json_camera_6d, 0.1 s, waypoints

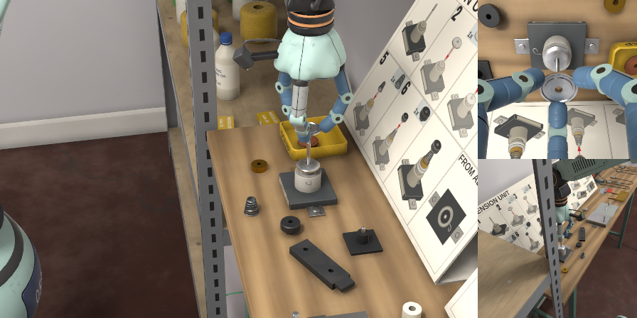R 98 -48 1113, 3 83 56, 36 -54 76, 29, tips 0 -21 146, 20 12 146, -19 12 146. Camera 703, -3 -83 -56
{"arm": {"position": [0.098, -0.048, 1.113], "rotation": [-0.933, -0.175, 0.314, 0.358, -0.536, 0.765], "gripper": 0.029, "thumb": [0.000, -0.021, 0.146], "index": [0.020, 0.012, 0.146], "middle": [-0.019, 0.012, 0.146]}}

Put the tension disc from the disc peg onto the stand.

{"arm": {"position": [0.098, -0.042, 1.115], "rotation": [-0.933, -0.180, 0.310, 0.358, -0.534, 0.766], "gripper": 0.014, "thumb": [0.000, -0.015, 0.144], "index": [0.014, 0.007, 0.143], "middle": [-0.013, 0.008, 0.143]}}
